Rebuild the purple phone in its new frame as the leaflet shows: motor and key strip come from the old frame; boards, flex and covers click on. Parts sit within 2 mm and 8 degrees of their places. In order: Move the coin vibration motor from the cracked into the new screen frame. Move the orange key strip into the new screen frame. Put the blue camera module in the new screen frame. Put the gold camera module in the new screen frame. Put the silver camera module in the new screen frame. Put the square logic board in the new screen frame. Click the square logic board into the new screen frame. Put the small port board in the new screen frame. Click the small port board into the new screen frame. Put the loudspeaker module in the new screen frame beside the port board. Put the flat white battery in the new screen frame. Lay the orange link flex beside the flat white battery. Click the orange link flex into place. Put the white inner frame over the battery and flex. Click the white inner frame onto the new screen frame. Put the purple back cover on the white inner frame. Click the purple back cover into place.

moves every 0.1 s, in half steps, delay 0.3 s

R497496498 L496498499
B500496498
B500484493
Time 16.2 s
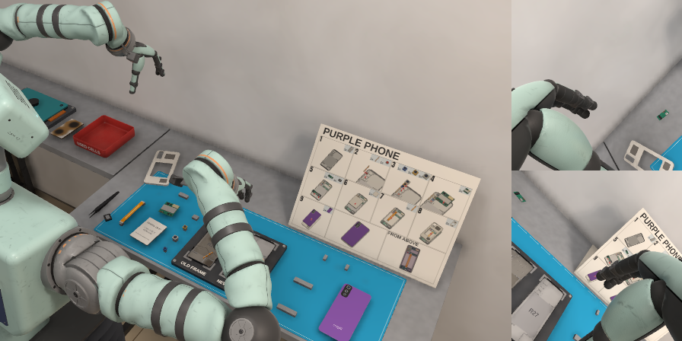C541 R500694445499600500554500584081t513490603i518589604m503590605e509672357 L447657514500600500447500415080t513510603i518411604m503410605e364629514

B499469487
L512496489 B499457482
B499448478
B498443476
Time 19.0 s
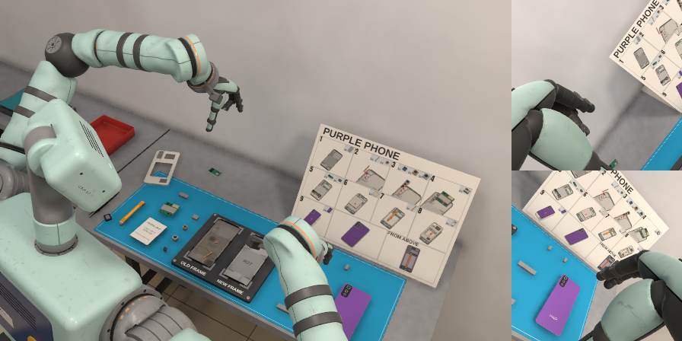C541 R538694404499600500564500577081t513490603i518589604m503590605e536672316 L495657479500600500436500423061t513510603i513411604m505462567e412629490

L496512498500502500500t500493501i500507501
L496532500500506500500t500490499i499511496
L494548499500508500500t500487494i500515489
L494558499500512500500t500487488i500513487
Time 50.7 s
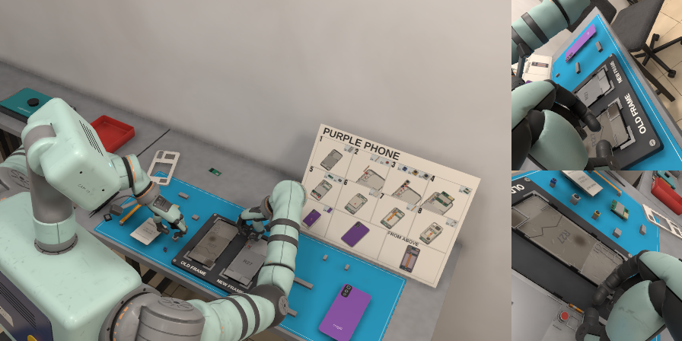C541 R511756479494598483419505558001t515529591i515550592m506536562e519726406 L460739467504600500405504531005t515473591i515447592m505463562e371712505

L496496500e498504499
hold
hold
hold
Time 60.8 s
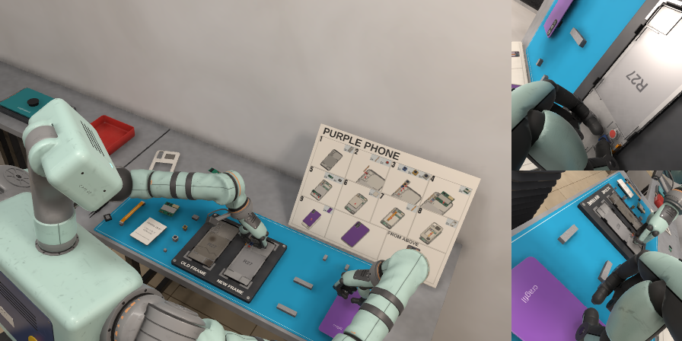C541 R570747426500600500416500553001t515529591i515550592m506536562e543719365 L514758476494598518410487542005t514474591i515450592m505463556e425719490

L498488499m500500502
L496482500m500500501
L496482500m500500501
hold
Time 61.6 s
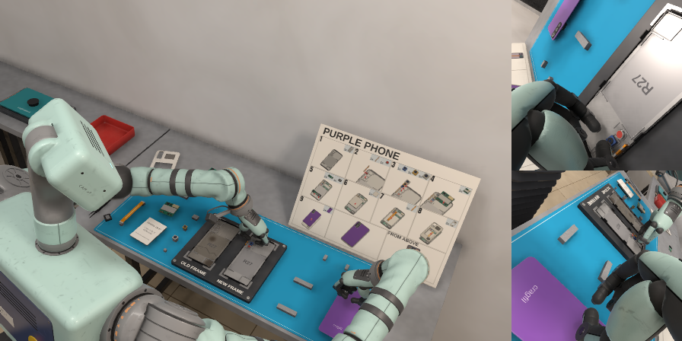C541 R570747426500600500416500553001t515529591i515550592m506536562e543719365 L514755476494598518410487541005t514473591i515448592m505464562e425718491

L496510500
L496506500
L498502499
hold
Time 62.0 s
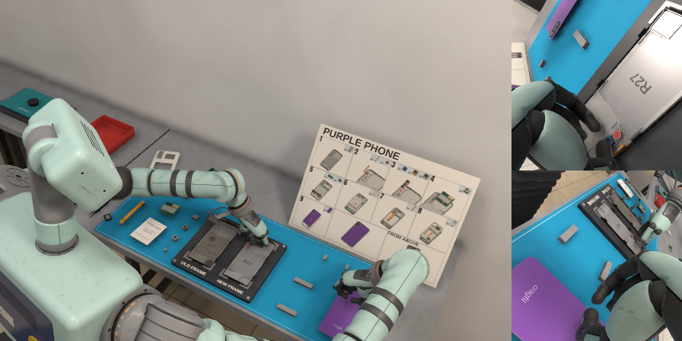C541 R570747426500600500416500553001t515529591i515550592m506536562e542719365 L514757476494598518410487542005t514473591i515448592m505464562e425719490

hold
hold
Lt500495500i500505500
hold
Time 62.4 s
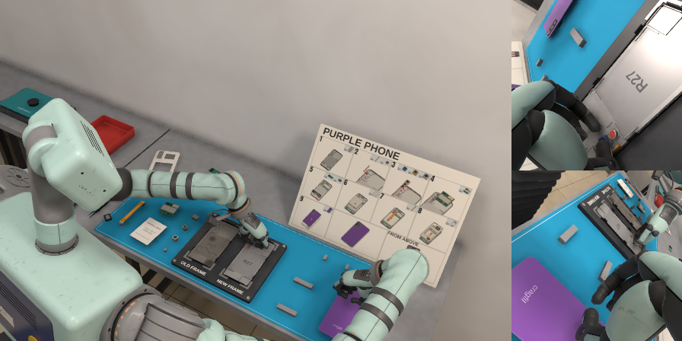C541 R570747426500600500416500553001t515529591i515550592m506536562e543719365 L514758476494598518410487542005t514473591i515448592m505464562e425719490

Lt500498500i500505500
Lt500501499i501506499
L498498499i501505499
Lt501498498i501502498m500500499
Lt501494498i501502498m500500497
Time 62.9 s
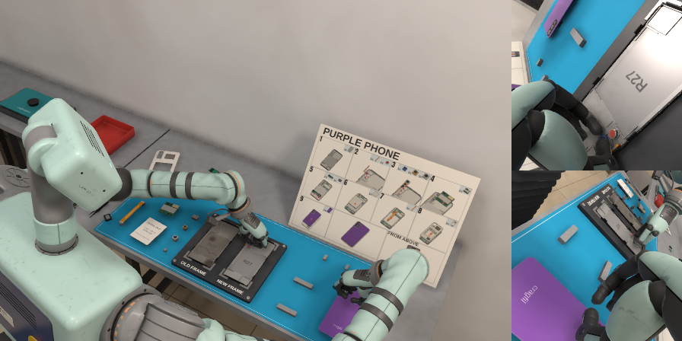C541 R570747426500600500416500553001t515529591i515550592m506536562e543719365 L514758476494598518410487542000t514471591i515453592m505464562e425719490

hold
Lm500500497
Li500503499m500500497
hold
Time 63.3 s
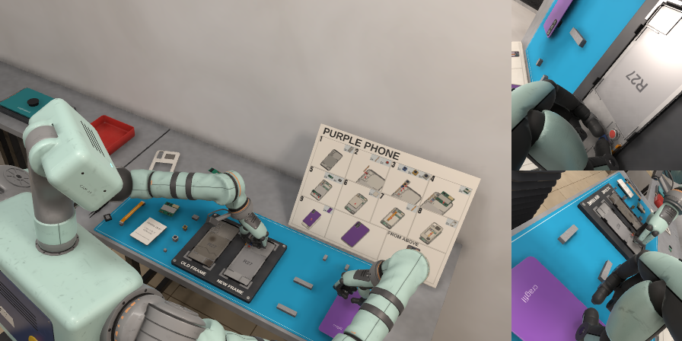C541 R570747426500600500416500553001t515529591i515550592m506536562e543719365 L514758476494598518410487542000t515472591i516455591m505464560e424719490

Lm500500497
hold
hold
Lm500499498
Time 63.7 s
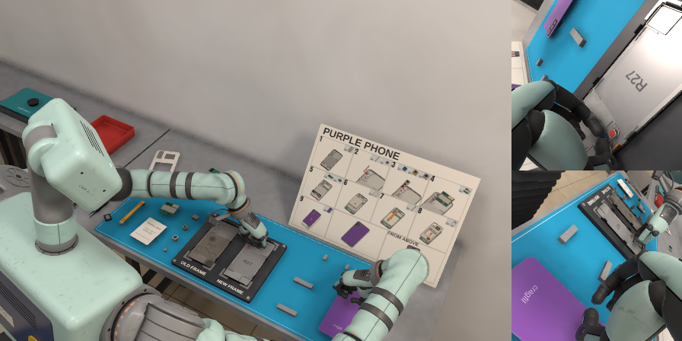C541 R570747426500600500416500553001t515529591i515550592m506536562e543719365 L514758476494598518410487542000t515471591i516455591m505464557e425719490

L496498498
hold
hold
hold
Lt500498499i500502499
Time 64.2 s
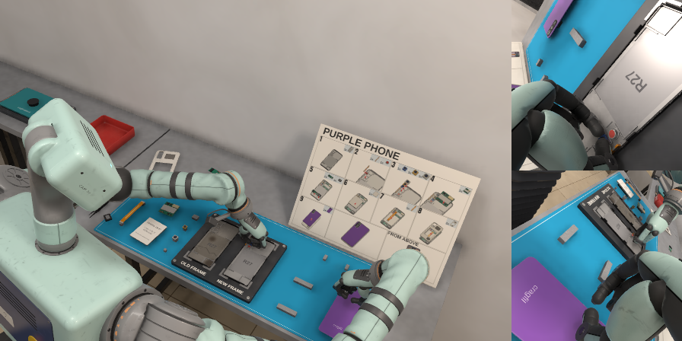C541 R570747426500600500416500553001t515529591i515550592m506536562e543719365 L514758476494598518410487542000t514471591i516455592m505463554e424719490

Lt500501500i500501500
Li500499500
Lt500502500i500498500
Lt500503500i500497500
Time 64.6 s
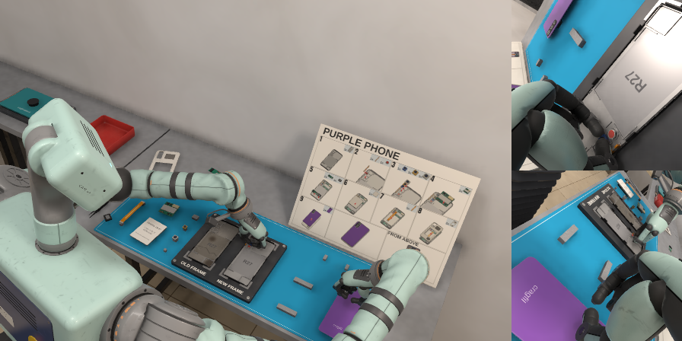C541 R570747426500600500416500553001t515529591i515550592m506536562e543719365 L514758476494598518410487542000t514472591i516455592m505462554e424719490

Lt500504500i500496500
Lt500502500i499495500m500500502
Lt500499500m500501504
L496494498m500500505
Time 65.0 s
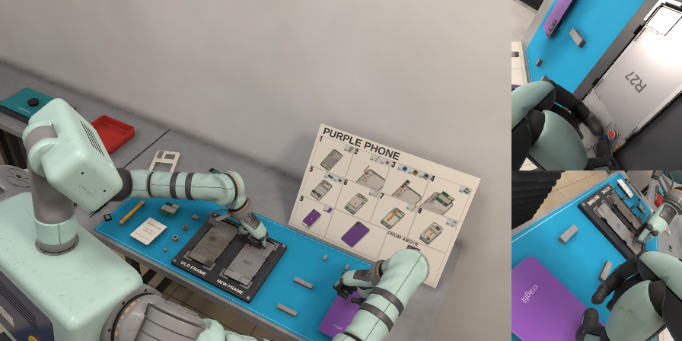C541 R570747426500600500416500553001t515529591i515550592m506536562e543719365 L514758476494598518410487542004t514474591i516452592m505462554e424719490

L496492498m500501504
L497488501m500500503
L497482501m500500503
L498484499
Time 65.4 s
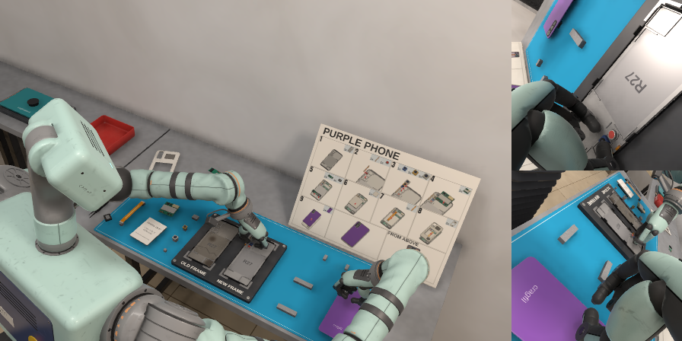C541 R570747426500600500416500553001t515529591i515550592m506536562e543719365 L514758476494598518410487542005t514474591i515449592m505463559e424719490

L496490498
Lm500500501
hold
hold
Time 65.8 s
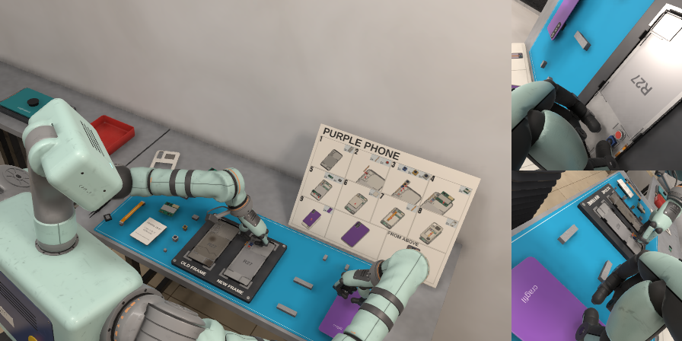C541 R570747426500600500416500553001t515529591i515550592m506536562e543719365 L514755476494598518410487541005t514473591i515448592m505463561e425718491

L497498510490504497500
L495498518479508493500
L493500521475510491500
L491504520477510492500
L494508511486506497500
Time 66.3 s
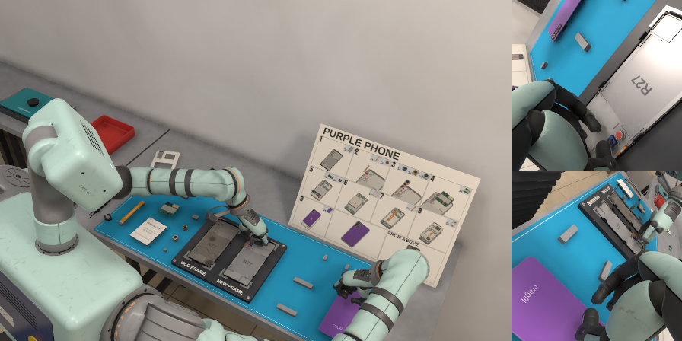C541 R570747426500600500416500553001t515529591i515550592m506536562e543719365 L514755477496599513411490544005t514473591i515448592m506463562e423719491

L496508503
L498506499
L498502499
L498500499
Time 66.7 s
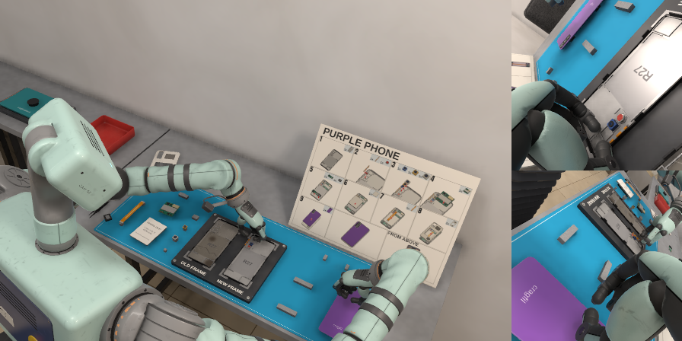C541 R570747426500600500416500553001t515529591i515550592m506536562e543719365 L513757480500600500413500550005t514473591i515448592m506463562e421721491

L501498498
hold
L499496497
L499496497
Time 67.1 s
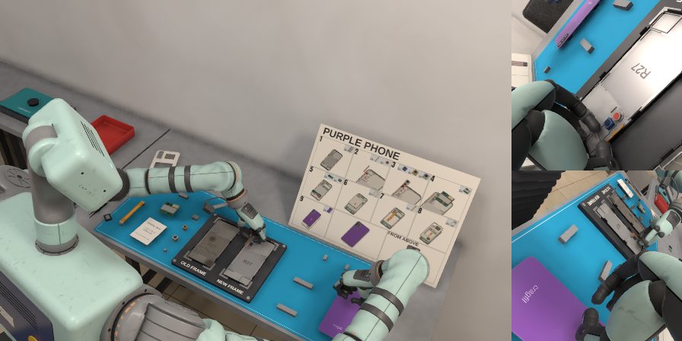C541 R570747426500600500416500554001t515529591i515550592m506536562e543719365 L513759480500600500413500550005t514473591i515448592m506463562e422721491

Lt501499499
Lt501498499
L496492500
L492486502
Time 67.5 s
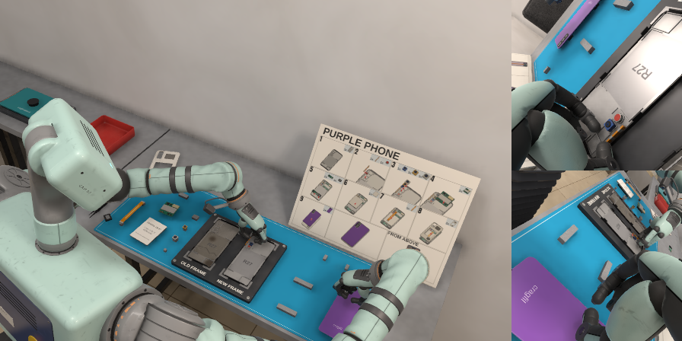C541 R570747426500600500416500553001t515529591i515550592m506536562e542719365 L514758480500600500413500550006t514475591i515448592m506463562e422721491

L492480502
L495484502
hold
hold
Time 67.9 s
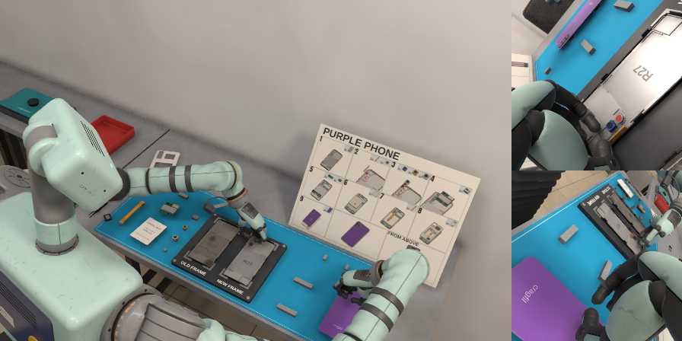C541 R570747426500600500416500553001t515529591i515550592m506536562e543719365 L513757480500600500413500550004t515473590i515448592m506463562e422720492

hold
L492504502
L486508504
L488508505
L494506503
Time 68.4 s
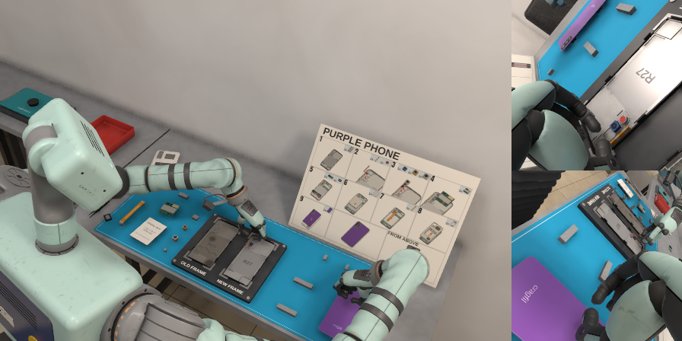C541 R570747426500600500416500553001t515529591i515550592m506536562e543719365 L513756480500600500413500550004t515473590i515448592m506463562e421720492

L496504500
L496500500
hold
L496496500
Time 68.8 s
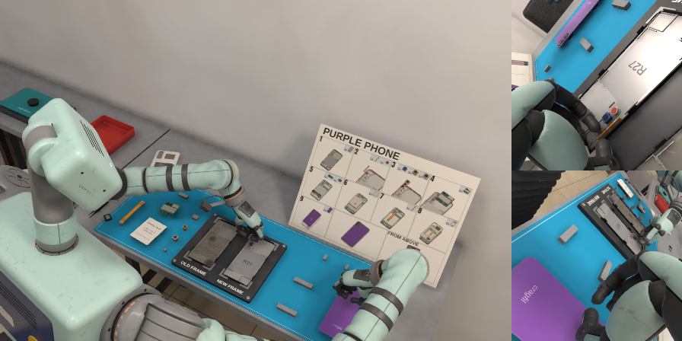C541 R570747426500600500416500553001t515529591i515550592m506536562e543719365 L511758481500600500413500550004t515473590i515448592m506463562e420721492

L496496500
hold
L496498500
hold
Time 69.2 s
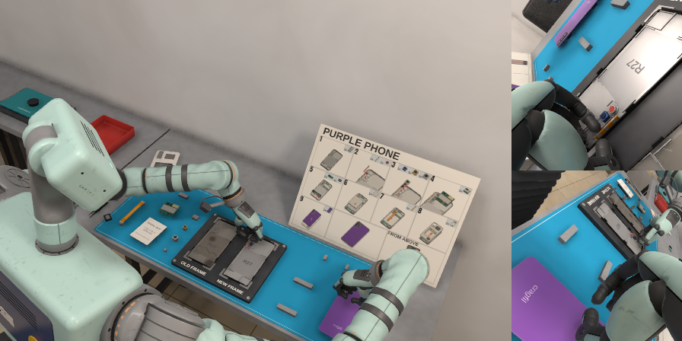C541 R570747426500600500416500553001t515529591i515550592m506536562e543719365 L511758481500600500413500550004t515473590i515448592m506463562e419721492

hold
hold
L498494499
hold
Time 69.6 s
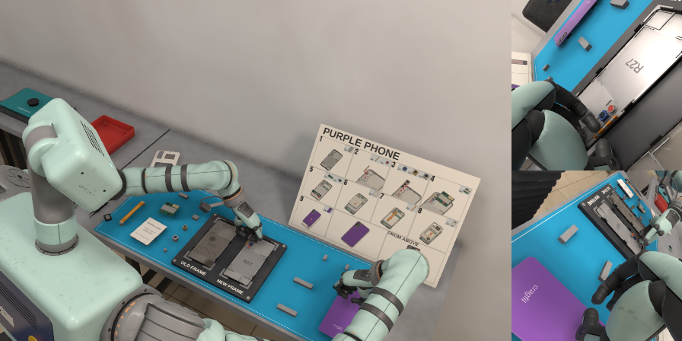C541 R570747426500600500416500553001t515529591i515550592m506536562e543719365 L511759481500600500413500550004t515473590i515448592m506463562e419721492

L499492497
L501488498
L501482498
L498480499
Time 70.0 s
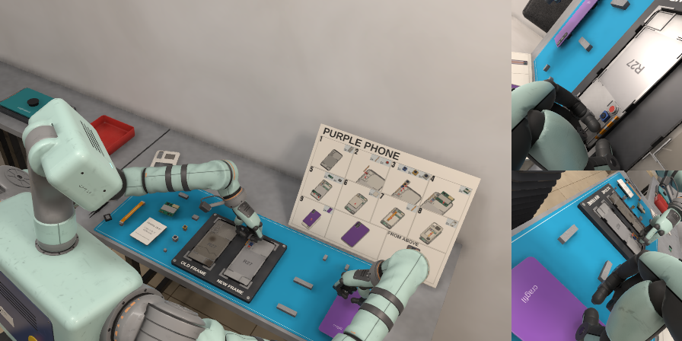C541 R570747426500600500416500553001t515529591i515550592m506536562e543719365 L511758481500600500413500550004t515473590i515448592m506463562e420721492

hold
hold
hold
hold
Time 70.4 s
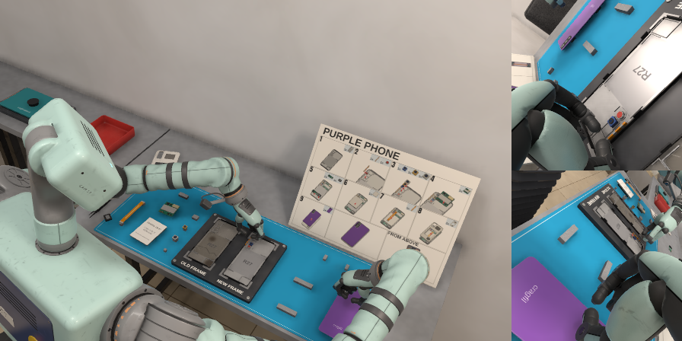C541 R570747426500600500416500553001t515529591i515550592m506536562e543719365 L512755481500600500413500550004t515473590i515448592m506463562e420720493

R496478498 L486484501t499503500i499497500
R496456498 L472474506t499504500i499496500
R496434500 L450478510500498500500
R496420500 L426486515t500502500
R496414500 L411492518500498500500e421518521
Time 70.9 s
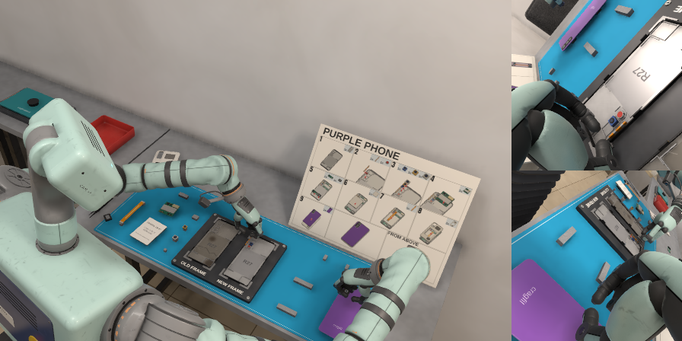C541 R570743426500600500416500553001t515529591i515550592m506536562e544716364 L509753482500600500413500550007t514475590i515446592m506463562e418719494

R498418499 L405496522500498500500
R498434499 L402500523500496500500
R498452499 L403500521
R496474498 L411500518497498501500
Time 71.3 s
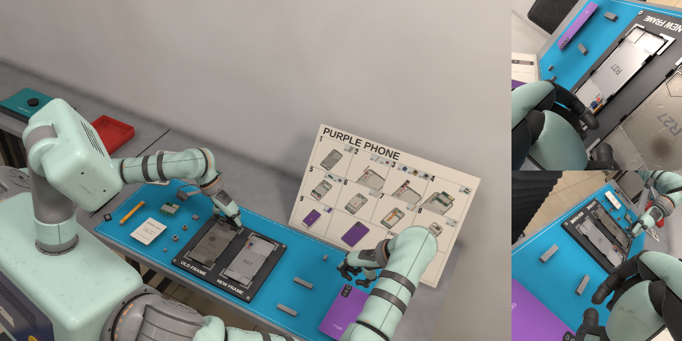C541 R570725426500600500415500553001t515529591i515550592m506536562e549705362 L491751486501600501412500548010t514476590i514444592m506463562e400722500

R496488498 L424504516
R498496499 L444512511499498502500
L467516507
L485512503
